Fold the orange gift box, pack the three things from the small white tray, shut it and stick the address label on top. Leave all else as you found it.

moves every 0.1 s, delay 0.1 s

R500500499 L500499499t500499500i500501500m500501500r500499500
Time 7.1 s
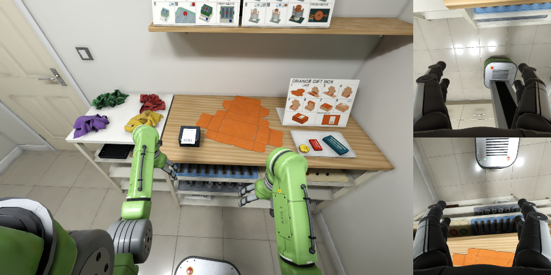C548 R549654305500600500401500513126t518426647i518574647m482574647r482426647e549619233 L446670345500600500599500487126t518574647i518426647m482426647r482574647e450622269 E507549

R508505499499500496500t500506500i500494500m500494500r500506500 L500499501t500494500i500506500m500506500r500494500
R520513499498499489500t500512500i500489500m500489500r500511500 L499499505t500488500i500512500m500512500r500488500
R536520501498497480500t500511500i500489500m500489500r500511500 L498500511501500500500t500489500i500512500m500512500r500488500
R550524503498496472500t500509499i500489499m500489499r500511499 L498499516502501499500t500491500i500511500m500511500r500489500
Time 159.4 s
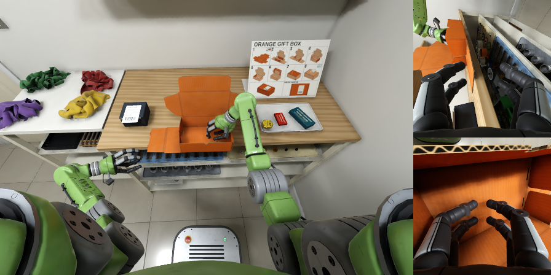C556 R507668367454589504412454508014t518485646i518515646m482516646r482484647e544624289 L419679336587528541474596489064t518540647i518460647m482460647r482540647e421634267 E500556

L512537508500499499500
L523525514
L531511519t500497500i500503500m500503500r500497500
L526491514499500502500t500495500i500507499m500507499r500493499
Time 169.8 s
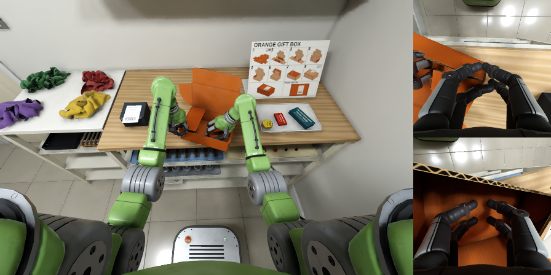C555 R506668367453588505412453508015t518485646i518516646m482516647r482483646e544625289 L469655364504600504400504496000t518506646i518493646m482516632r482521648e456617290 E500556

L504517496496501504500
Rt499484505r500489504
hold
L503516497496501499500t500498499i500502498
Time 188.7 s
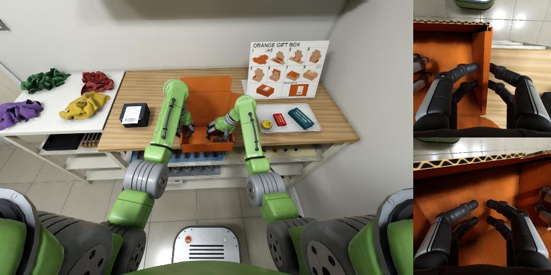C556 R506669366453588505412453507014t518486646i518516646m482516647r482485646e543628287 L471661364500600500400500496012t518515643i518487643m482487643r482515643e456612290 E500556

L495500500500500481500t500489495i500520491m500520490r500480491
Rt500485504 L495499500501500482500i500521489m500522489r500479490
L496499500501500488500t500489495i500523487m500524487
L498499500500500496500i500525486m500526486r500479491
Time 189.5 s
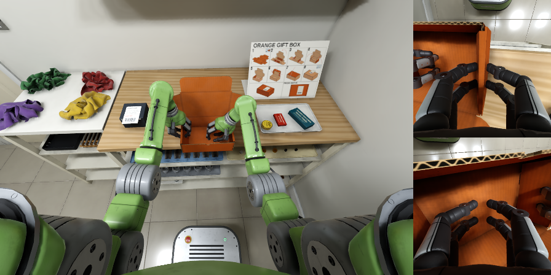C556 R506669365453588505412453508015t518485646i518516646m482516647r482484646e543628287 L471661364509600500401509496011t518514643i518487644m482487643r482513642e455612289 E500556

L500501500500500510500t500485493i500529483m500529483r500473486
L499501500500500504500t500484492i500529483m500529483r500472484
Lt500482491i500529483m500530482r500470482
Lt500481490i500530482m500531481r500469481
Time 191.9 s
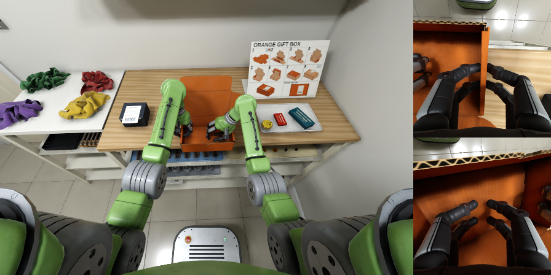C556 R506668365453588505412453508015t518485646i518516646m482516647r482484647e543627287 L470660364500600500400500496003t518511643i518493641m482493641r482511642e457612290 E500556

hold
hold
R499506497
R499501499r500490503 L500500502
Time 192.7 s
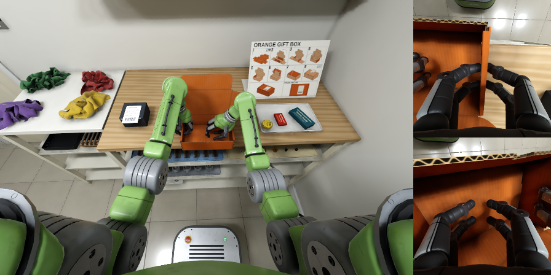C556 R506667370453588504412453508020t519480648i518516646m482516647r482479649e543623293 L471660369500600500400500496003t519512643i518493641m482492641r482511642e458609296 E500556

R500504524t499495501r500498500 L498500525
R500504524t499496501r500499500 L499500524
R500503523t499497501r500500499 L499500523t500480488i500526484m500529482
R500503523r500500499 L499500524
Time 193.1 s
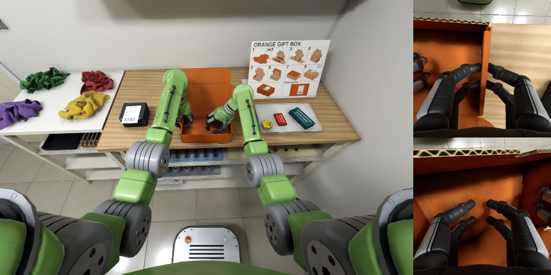C556 R506667380453588504412453508019t518481648i518516646m482516647r482480648e542617302 L470660379500600499400500496003t519512643i518493641m482492641r482511642e458604305 E500556

R499503524t500498501r500502499 L499500524
R499503523r500503499 L499500522
R500504514t500497500r500503499 L500500514
R500507504t500497500
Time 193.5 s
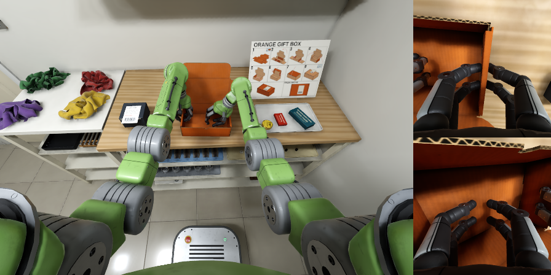C556 R505668390453588504412453508017t518483647i518516646m482516647r482482647e542610310 L470660389500600499400500497003t518512643i518494641m482492641r482511642e459599313 E500556

R500509498t500497501r500502500 L500500499
R499509497
R499509498
hold
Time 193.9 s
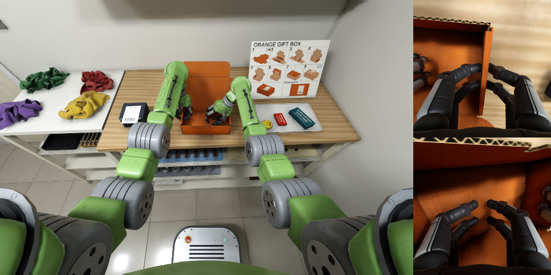C556 R506669391453588505412453508013t518487645i518516646m482516647r482486646e542610311 L469660390499600500400499496003t518513643i518494641m482492641r482511642e459599313 E500556

Rt500492503r500497501
hold
Rt500491504r500496502 Lt500483491i500519489m500522487r500474484
Rr500495502 L500500499500501499500t500494498i500507497m500508497r500490496
Rt500490504 L499500500t500501500i500500501m500500501r500500501
Rr500494502 L499500500500502500500t500501500i500499500m500499500r500501500
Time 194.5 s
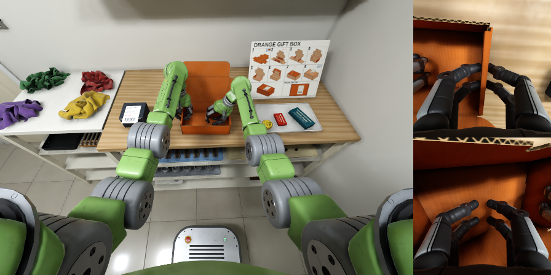C556 R506669391453588505412453508013t519487645i518516646m482516647r482486646e542610311 L469660390500600500400500498005t518514643i518492642m482491642r482512643e458599313 E500556

Rt500490504 L498500500
Rt500489504r500494502 L498500500500502500500
L498500501501503500500i500502499
Rr500493502 L498498499508506500500m500502499r500498499
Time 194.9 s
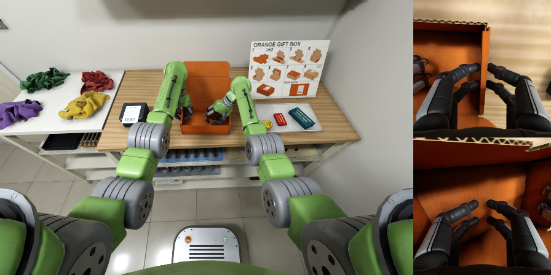C556 R506669391453588505412453508013t519487645i518516646m482516647r482486646e542610311 L469660390500600501400500501008t518514643i518490642m482489642r482513643e458599313 E500556

R498509497t500488504 L499495498515509499500i500503499
L500494496519510498500t500499500i500504498
Rt499488504r500492502 L500493496520510498500i500505498r500497499
Rt499488504 L500494496520510497500t500499500i500506497r500495498
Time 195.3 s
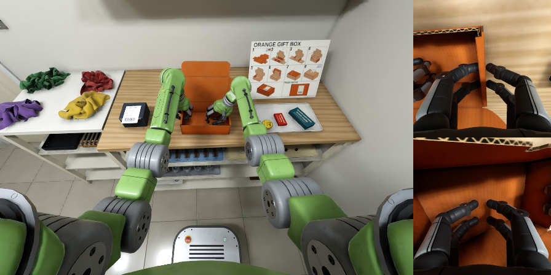C556 R506669391453588505412453508014t519486646i518516646m482516647r482485646e542610311 L469658390504597525401500514009t518513643i518489643m482491641r482516644e456613299 E500556

Rt499488504r500492502 L500494496519510496500i500507497
Rt499487504 L500494496519511496500i500508496r500492497
L501494497519511495500i500509496
Rr500492502 L500494497519511494500i500510495r500489495
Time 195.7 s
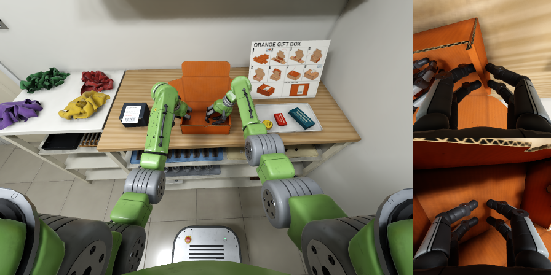C556 R506668391453588505412453508014t518485646i518516646m482516647r482484646e542610311 L470655389515585550404500529009t518513643i518488643m482491641r482518644e453625285 E500556

Rt500487505 L500494497519511493500r500487495
L500496497518511493500i500511494r500487495
L499496498517509493500t500507504i500496503m500492506r500504504
L499498499511506495500i500492504m500494506r500506506
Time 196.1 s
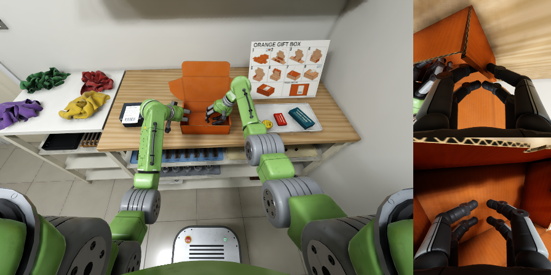C556 R505668391453588505412453508014t518485646i518516646m482516647r482483646e542610312 L470652388532568567410500543010t518516644i518490642m482490642r482507641e449633273 E500556

Li500492504m500496504r500506506
Rr500494502 Li500494502m500502501r500501502
Lt500501500m500505500r500497501
Lr500496500
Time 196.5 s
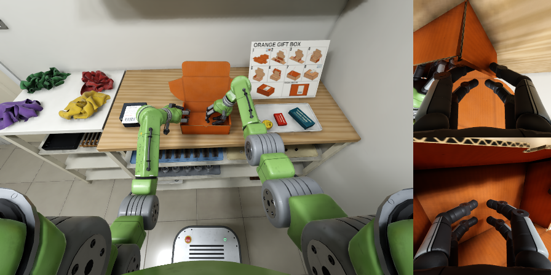C556 R506668391453588505412453508015t518485646i518516646m482516647r482483647e542610312 L470652389534565568411500545023t518520647i518482646m482487646r482513646e449633272 E500556

Rt500487503 Lm500505500r500496500
Rr500495502 Lm500505500r500495500
Lm500505500r500495500
Lm500505500
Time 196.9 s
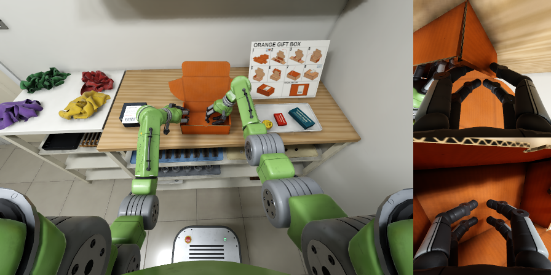C556 R506668392453588505412453508015t518485646i518516646m482516647r482483646e542610312 L470652389535565568411500545023t518521647i518481646m482493647r482507647e449633272 E500556

Lt500496499i500504499m500504498r500497498
Lt500490497i500512496m500511494r500489494
Lt500495500i500504501m500502500r500497500
Rr500496502 Lt500497501i500502502
Lt500501501i500497502m500501500r500499500
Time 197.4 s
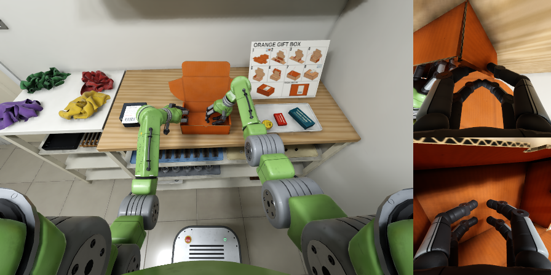C556 R506668392453588505412453508015t518485646i518516646m482516647r482484646e542610312 L470652389534565568411500545013t518516647i518486647m482493647r482507647e449633272 E500556

Lt500496498i500505497m500508496r500493496
Lt500491496i500513494m500515492r500486492
Rt499488504r500496503 Lt500488494i500517491m500519489r500481489
Lt500491496i500511495m500516492r500485492
Lt500490496i500512495m500517492r500484492
Rr500495502
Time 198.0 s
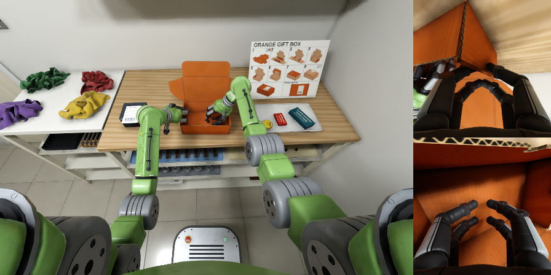C556 R506668391453588505412453508014t518485646i518516646m482516647r482485647e542610312 L470652389534565568411500545007t519514645i518490645m482495646r482506646e449633272 E500556

Lm500517491r500483492
Rr500494502 Li500513495m500518491
hold
L500501500t500489496i500513494r500482491
Li500514493m500519490r500481490
Rr500494501 Lt500488495
L501503501498500501500i500515493m500520490r500480490
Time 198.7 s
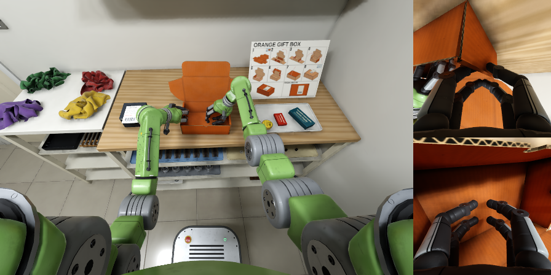C556 R506668392453588505412453508014t518485646i518516646m482516647r482485647e542610312 L470652389534565568411500545007t519513646i518491645m482495646r482506646e449634272 E500556

Rt500487504r500493501 L501504501496500502500
L501506501495500503500
L500507501494500503500
L500507500
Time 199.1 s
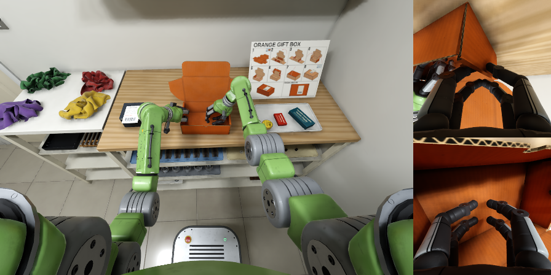C556 R506668392453588505412453508015t518485646i518516646m482516647r482484646e542610312 L470653389532570564411500545007t518513645i518490645m482495647r482506646e449632275 E500556

L500507500
hold
hold
hold
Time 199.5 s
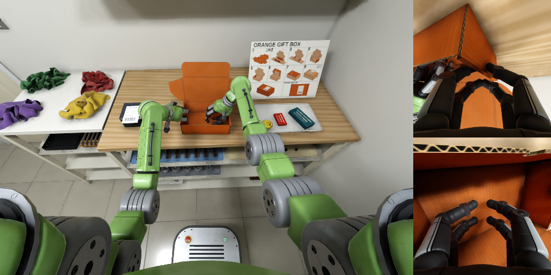C556 R506668392453588505412453508015t518485646i518516646m482516647r482484646e542610312 L470653389531570564411500545006t518513645i518490645m482495647r482506646e450631276 E500556

Rr500495502 L500506499t500493497i500509496m500512494r500488494
L500506499500499500500t500499499i500502499m500502499r500498499
L500506498t500501500i500499500m500499500r500501500
L501504498500499499500t500502500i500499500m500499500r500501500
Lt500502500i500498500m500498500r500502500
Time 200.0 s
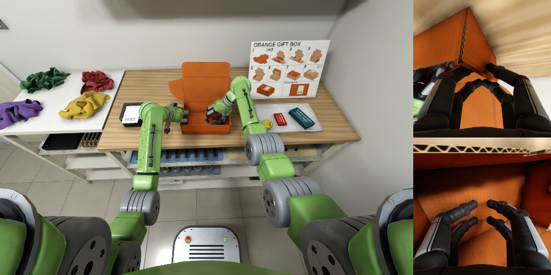C556 R506668391453588505412453508015t518485646i518516646m482516647r482484647e542610312 L471654388531570564410500543011t518516645i518489645m482493647r482508647e450632275 E500556

R500507497 L501500499500499500500t500502500i500498500m500498500r500502500
R501494497 L500499499500499500500t500507501i500492501m500490500r500510500
R504478496t500485504i500503500m500503500r500492502 L500495498501499500500t500515501i500486501m500481500r500518500
R510466495500501500500t500484501i500507500m500506500r500493500 L500478498501499500500t500513501i500488501r500519500
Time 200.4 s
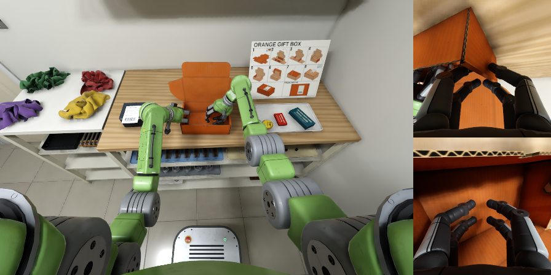C556 R506665390453588504412453508026t518474650i518516646m482516647r482479648e542610310 L471653387530570565409500542025t518523646i518482646m482485647r482514646e450632272 E500556

R516462492501502500500t500499498i500506500m500506500r500497499 L501463497t500506501r500518500e500493510
R519462490501502500500t500506497r500500498 L501470498t500499500r500506500
R520463490500502501500t500509498 L500488498t500496500i500498500r500501500
R519464492499502501500 Lr500497500
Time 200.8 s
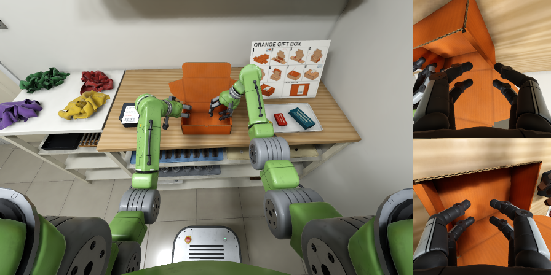C556 R513649387453588507413453511031t518475647i518522647m482522647r482477647e545608307 L471643387530570565409500542037t518528647i518475646m482474647r482529647e450630275 E500556

R517468493499502500500
R511479495 L500500500
hold
R501498499500500500500
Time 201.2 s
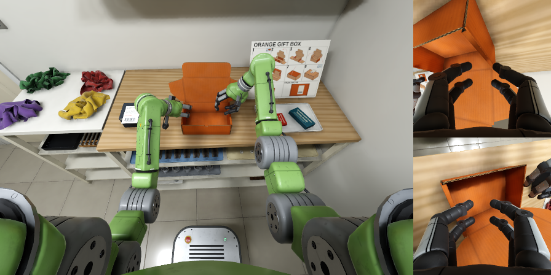C556 R518640385453588507413453513029t518477647i518522647m482522647r482477646e548605306 L470643387530570565409500542037t518526647i518474646m482474647r482527646e450630275 E500556

R500499499
hold
hold
hold
R500499498 L500499498
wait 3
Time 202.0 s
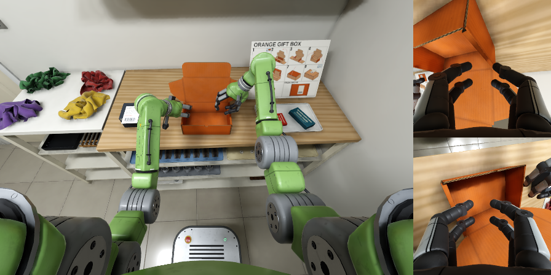C556 R518640385453588507413453513029t518477647i518522647m482522647r482477646e548605306 L470643387530570565409500542037t518526647i518474646m482474647r482526646e450630275 E500556

R524501494496513500500t500495500i500506500m500505500r500495500 L493496483495498487500t500499500i500501500m500501499r500499500
R548503489492527500500t500489500i500511500m500511500r500489500 L486492467489497475500t500490498i500513497m500515496r500487497
R559503485490533501500t500484500i500516500m500516500r500484500 L483490460485496471500t500498500i500502500m500503500r500498500
R559502485490533501500t500483500i500518500m500518500r500482500 L484490460482497472500t500494498i500509498m500509498r500491498
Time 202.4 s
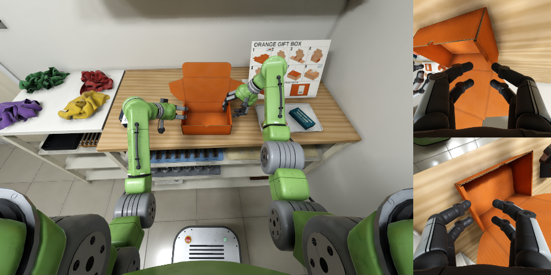C556 R534641382456589513422455543048t518467647i518531647m482531647r482468647e554607299 L466641376546567558412530536024t518520646i518480645m482482645r482520645e446630269 E500556

R559503487490533501500t500487500i500515500m500515500r500486500 L484491462479498474500t500502501i500497502m500496502r500503502
R559504488490533501500r500491500 L484492463477498476500i500498501m500497501r500502501
R559504489490532502500 L484492465474499478500
R559504488491532502500 L485492464472500480500
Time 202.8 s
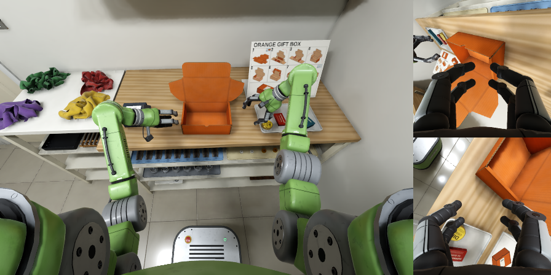C556 R559643377462590520454462580075t518455647i518546647m482545647r482455647e562607293 L460637361567563539428567516028t518522647i518478646m482479646r482522646e441625268 E500556

R558503487491533503500 L485491464471500483500
R558503486491533503500 L486491466472500486500
R558502487492533503500e520499495 L491494478481501492500
R558503488492533503500 L497498491492501497500
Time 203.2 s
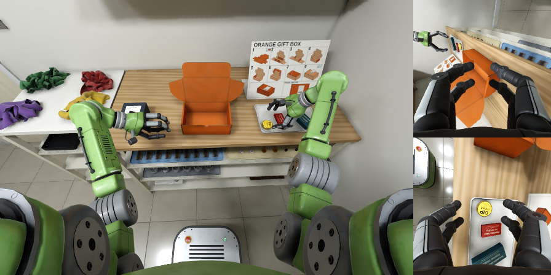C556 R584644372468591526499473596075t518455647i518546647m482546647r482454647e571606289 L455634348579559518442581489028t518522647i518478646m482478647r482522647e438616269 E500556

R558504489492533503500
R559503488493533504500
R558503488494533504500
R558503487494534504500
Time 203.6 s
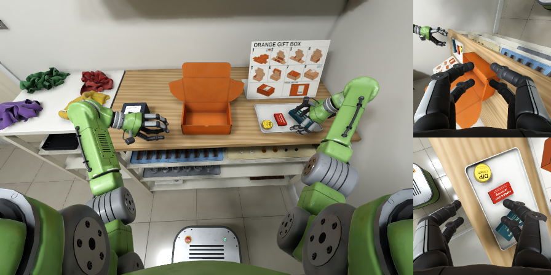C556 R609646368475592529547485587075t518455647i518546647m482546647r482454647e580603288 L455634347579559516442581488028t518522647i518478646m482478647r482522647e437615269 E500556

R557502487494534504500
R558502488494534504500
R558503489495533504500
R554503489496531504500e527488503
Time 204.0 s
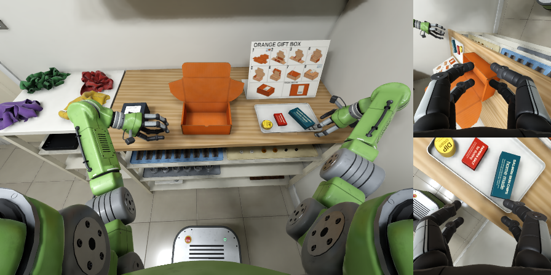C556 R634648363483594531583497555075t518455647i518546647m482546647r482454647e591597288 L455634347579559516442581488028t518522647i518478646m482478647r482522647e437615269 E500556

R533501493497520502500e517494502
R511499497
R499498499500501499500
hold
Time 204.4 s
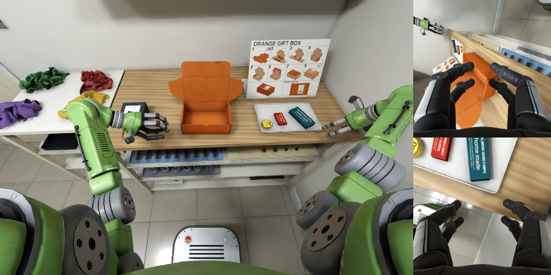C556 R643648361486594531592501539075t518455647i518546647m482546647r482454647e595595289 L455633347579559516442581488028t518522647i518478646m482478647r482522647e437615269 E500556

hold
hold
R499499500
R498499500
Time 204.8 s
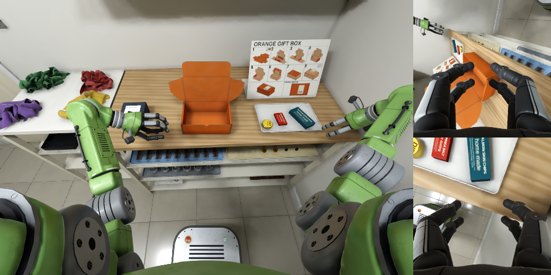C556 R643648361487594531592500539075t518455647i518546647m482546647r482454647e595595289 L455633347579559516442581488028t518522647i518478646m482478647r482522647e437615269 E500556

R498499500 L499500499
hold
hold
hold
B503501501
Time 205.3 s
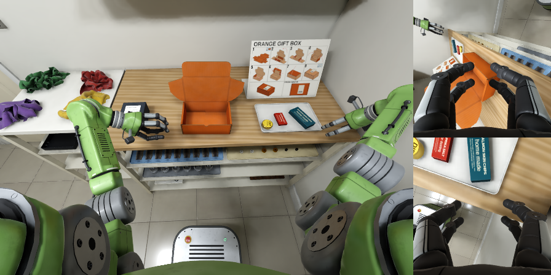C556 R643648361487594531592500539075t518455647i518546647m482546647r482454647e595595289 L455633347579559516442581488028t518522647i518478646m482478647r482522647e437615269 E500556

B513504502
B526509505
B537513507
B543515509
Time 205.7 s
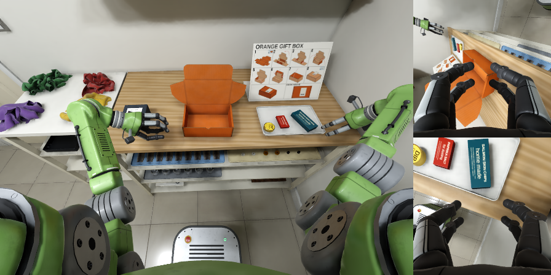C555 R642647363486594532592500539075t518455647i518546647m482546647r482454647e594595292 L455632349579559517442581489028t518522647i518478646m482478647r482522647e436615272 E500556

B544516509
B540514508
B531511506
B518506504
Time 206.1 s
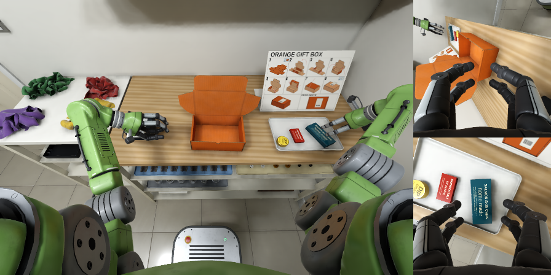C556 R643648360487594531592500539075t518455647i518546647m482546647r482454647e596595286 L456634346579559516443581488028t518522647i518478646m482478647r482522647e438614266 E500556

hold
hold
hold
hold
